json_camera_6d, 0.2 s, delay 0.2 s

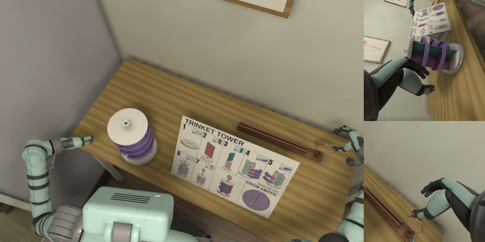R 560 69 1024, -32 14 94, 22 -95 21, 46, tips 13 10 104, 20 69 105, 5 69 105. L -394 80 1168, 25 -12 96, -93 24 27, 26, tips 13 -20 105, 20 -58 106, 5 -59 105. Base. Camera 1222, -6 -45 -89
{"right": {"position": [0.560, 0.069, 1.024], "rotation": [-0.923, -0.275, -0.270, 0.221, -0.952, 0.211], "gripper": 0.046, "thumb": [0.013, 0.010, 0.104], "index": [0.020, 0.069, 0.105], "middle": [0.005, 0.069, 0.105]}, "left": {"position": [-0.394, 0.080, 1.168], "rotation": [0.259, 0.964, 0.052, -0.933, 0.236, 0.271], "gripper": 0.026, "thumb": [0.013, -0.020, 0.105], "index": [0.020, -0.058, 0.106], "middle": [0.005, -0.059, 0.105]}, "base": [0.000, 0.000, 0.000]}

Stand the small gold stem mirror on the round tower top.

{"right": {"position": [0.612, 0.094, 1.087], "rotation": [-0.834, -0.510, -0.211, 0.452, -0.850, 0.269], "gripper": 0.047, "thumb": [0.013, 0.009, 0.104], "index": [0.020, 0.069, 0.106], "middle": [0.005, 0.069, 0.105]}, "left": {"position": [-0.394, 0.079, 1.169], "rotation": [0.260, 0.964, 0.051, -0.933, 0.237, 0.272], "gripper": 0.026, "thumb": [0.013, -0.019, 0.105], "index": [0.020, -0.058, 0.106], "middle": [0.006, -0.059, 0.105]}, "base": [0.000, 0.000, 0.000]}
